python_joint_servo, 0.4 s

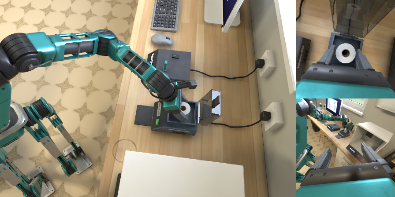R joints 35 38 -2 128 -69 81 -46, 341 -104 370, 5 95 -29, 91 8 41, 94. L joints -10 60 22 100 -139 82 44, 399 598 106, 34 37 -87, 74 -68 0, 64. Torso joints 166. Camera 632 230 954, -36 30 -88, 61 79 2
right.servo_j([0.609, 0.665, -0.033, 2.243, -1.204, 1.409, -0.808])
right.gripper.move(0.094)
left.servo_j([-0.180, 1.045, 0.383, 1.741, -2.434, 1.433, 0.768])
left.gripper.move(0.064)
torso.move(0.166)

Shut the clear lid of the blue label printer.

left.servo_j([-0.139, 1.115, 0.426, 1.756, -2.359, 1.519, 0.752])
